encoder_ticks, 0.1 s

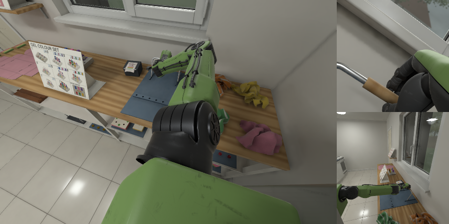R joints -34 85 79 -72 124, 322 -803 896, 3 -71 -71, 3 -70 71, 7, tips 16 32 124, 24 54 125, 7 54 125, -10 42 59. Torso joints 619. Base. Head -72 56. Camera 72 -68 1362, 17 -53 -83, -95 -31 0
1659,3013,2945,1223,3455,7,16,32,124,24,54,125,7,54,125,-10,42,59,619,0,0,2048,1229,2685

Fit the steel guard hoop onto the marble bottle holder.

1656,3012,2947,1223,3458,1,16,36,123,23,53,124,6,53,124,-10,42,59,641,0,0,2048,1229,2685
